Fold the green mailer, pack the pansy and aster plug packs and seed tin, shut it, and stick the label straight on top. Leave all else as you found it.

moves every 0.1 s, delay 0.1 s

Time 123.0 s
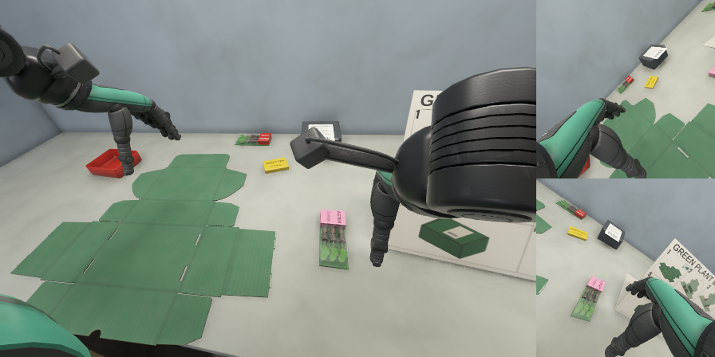C541 R530565300500600500538500593096t515488623i521606624m504606625r487607622l472604602e602523246 L437548335500600500462500407096t515512623i521394624m504394625r487393622l472396602e379553270 E523527

hold
Lm500502500
Li498500500m500519499r500511501l500502501
Li496500500m500544485r500542494l502524507
Li495500500m502554462r502563467l506554496
Lm502540457r503550448l507560468
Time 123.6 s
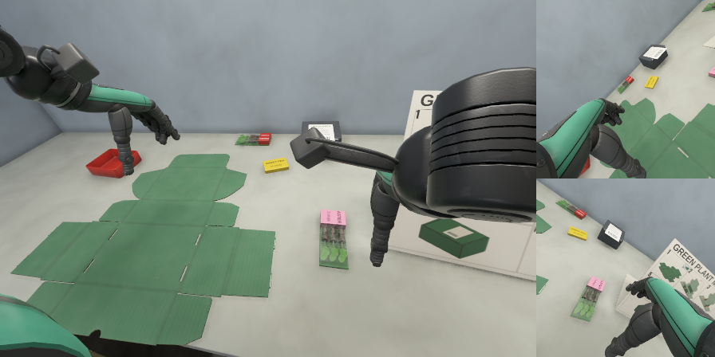C541 R530565300500600500538500593096t515488623i521606624m504606625r487607622l472604602e602523246 L437548335500600500462500407080t515512623i517394624m504440608r488439613l474425609e379553270 E523527

Li498500500m502517470l505537455
Ll501510465
Lm500501494l500500486
Lm500500495r500499495l500499494
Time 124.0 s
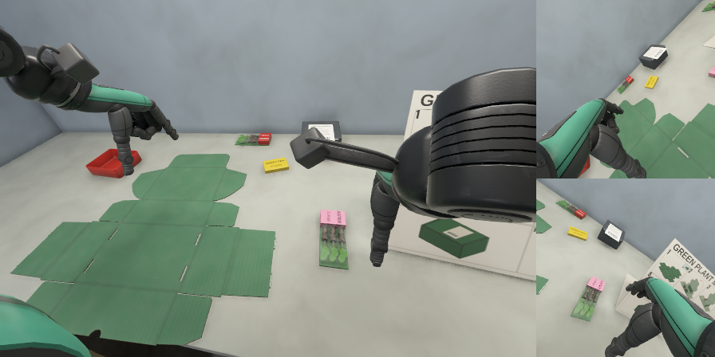C541 R530565300500600500538500593096t515488623i521606624m504606625r487607622l472604602e602523246 L437548335500600500462500407071t515512623i515395624m506457578r490461570l478462563e379553270 E523527

Rm500498500
Ri498500500m500481499r500489501l500498501 Lr500500498
Ri496500500m500456485r500458494l502476507 Lr500500499
Ri495500500m502445462r502437467l506446496
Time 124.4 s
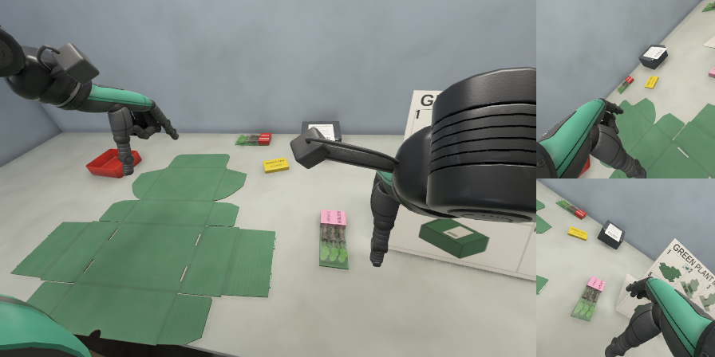C541 R530565300500600500538500593091t515488623i519605624m504583622r487589622l472597606e602523246 L437548335500600500462500407072t515512623i515394624m506457574r490460567l479461560e379553270 E523527

Rm502460457r503451448l507440468
Ri498500500m502484470l505463455
Rm501496487l501490465
Rm500499494l500500486
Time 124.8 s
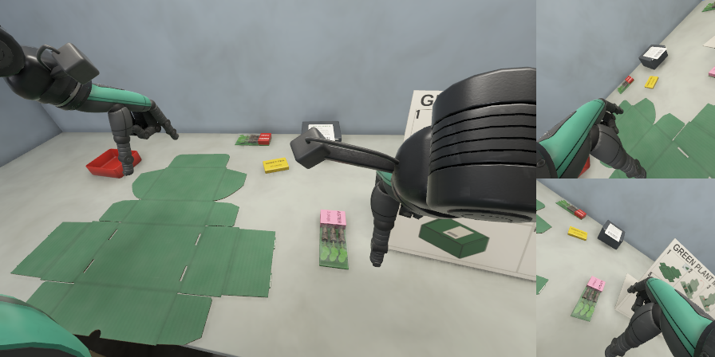C541 R530565300500600500538500593072t515488623i515605624m506544579r490540571l479538566e602523246 L437548335500600500462500407072t515512623i515394624m506457574r490460566l479461560e379553270 E523527

Rm500500496r500500495l500501494
R500497500m500500497 L500497499
R500491499e499492497 L500491499e501495500
R500484499501500500500e498484494 L499484499501500500500e502489500
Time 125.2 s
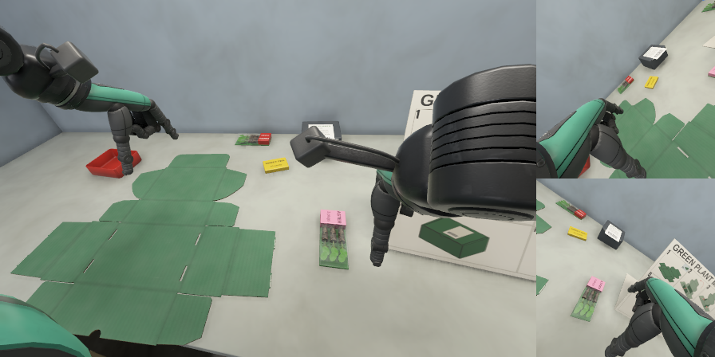C540 R530565301500600500538500593072t515488623i515606624m506543575r490540566l479539560e602523246 L438547335500600500462500407072t515512623i515394624m506457574r490460566l479461560e379553270 E523527

R499476498e497476492 L499477498e501481498
R499474498e496475492 L499474498e500476499
R500470500e496472492 L499470499e499470499
R500476500e497475492 L500476500e499474497
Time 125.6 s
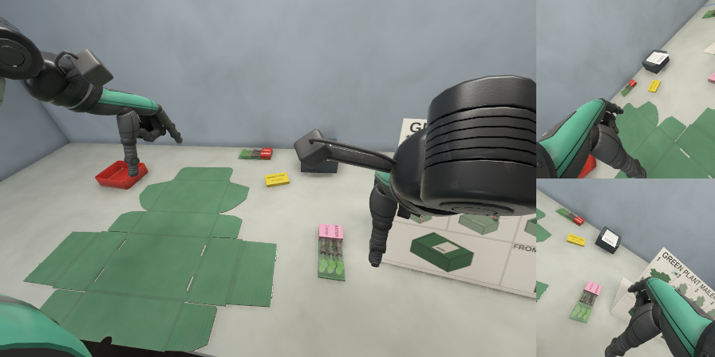C538 R533565305500600501538499592072t515488623i515606624m506543574r490540566l479539560e602524247 L440547340500600501462501408072t515512623i515394624m506457574r490460566l479461560e382554276 E523527

R500478500e497476492 L500479500e499475496
R500477500e497474492 L500477501e499474496
R500477500e497474492 L500476500e498473496
R500479500e497475493 L500478500e499475496
